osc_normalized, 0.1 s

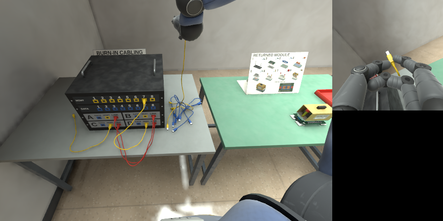R 864 -289 1357, 94 -24 -25, -33 -81 -48, 0, tips 0 -3 170, 15 22 178, -15 -24 119. Base. Head -14 46. Camera 134 -25 1574, 67 -16 -73, -24 -97 0

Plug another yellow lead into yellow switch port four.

[0.012, -0.001, 0.069, 0.003, -0.017, -0.007, 1.00, 0.000, 0.000, 0.000, 0.000, 0.000, 0.000, 0.000, 0.000, 0.000, 0.000, 0.000, 0.000, 0.000, 0.000]
